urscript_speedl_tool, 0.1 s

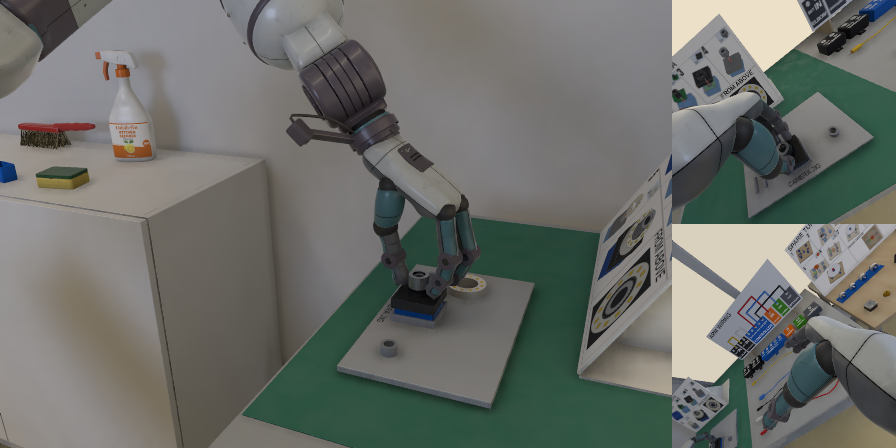R -282 125 79, 65 36 67, 56 36 -74, 119, tips 21 -14 152, 30 130 154, 6 130 155. L 91 341 683, 0 100 0, -86 0 52, 27, tips 22 -34 153, 34 -82 154, 9 -81 154. Camera 406, -1 37 93, 100 4 0

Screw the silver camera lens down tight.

speedl(in_tool([0.000, 0.000, -0.001, 0.00, 0.00, 0.00]), a=5) # right
rq_move(0) # right
set_thumb([0.000, 0.000, 0.000]) # right
set_index([0.000, 0.000, 0.000]) # right
set_middle([0.000, 0.000, 0.000]) # right
speedl(in_tool([0.009, 0.003, 0.002, -0.03, 0.01, -0.90]), a=5) # left
rq_move(197) # left
set_thumb([0.000, 0.000, 0.000]) # left
set_index([0.000, 0.000, 0.000]) # left
set_middle([0.000, 0.000, 0.000]) # left
